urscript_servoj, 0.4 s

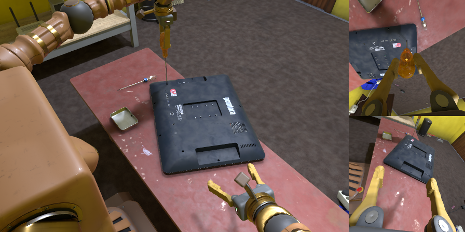R joints 127 42 9 114 59 -36 17, 434 -180 220, 27 84 -47, 96 -25 9, 100. L joints 93 33 92 39 89 93 168, 622 385 267, 1 0 -100, 31 95 1, 31. Torso joints 82. Camera 111 -383 846, 39 55 -74, 81 -59 -1
servoj([2.2196, 0.7326, 0.1496, 1.9949, 1.0246, -0.6222, 0.2977]) # right
rq_move(0) # right
servoj([1.6223, 0.5719, 1.6039, 0.6846, 1.5458, 1.6159, 2.9345]) # left
rq_move(175) # left
set_torso([0.082])

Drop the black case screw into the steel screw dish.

servoj([2.2427, 0.7296, 0.1405, 2.0036, 1.0203, -0.6234, 0.3122]) # right
servoj([1.6424, 0.5726, 1.6371, 0.6886, 1.5229, 1.6580, 2.9358]) # left
rq_move(199) # left
set_torso([0.076])
